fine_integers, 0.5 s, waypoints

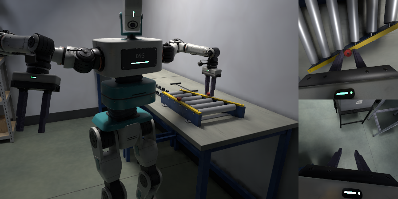R 346 -526 217, 31 -29 -91, -57 -82 7, 52. L 151 529 99, 0 0 -100, -98 17 0, 40. Base. Camera 1059 -604 523, -77 56 -32, 58 81 1
34628,-52584,21721,27661,-8400,5721,5234,15138,52892,9932,20179,-24073,-6,3961,0,0,0

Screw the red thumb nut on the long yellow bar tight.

34619,-52582,21705,27660,-8401,5718,5234,15177,52869,9934,29826,-9961,30,3961,-15,1,0
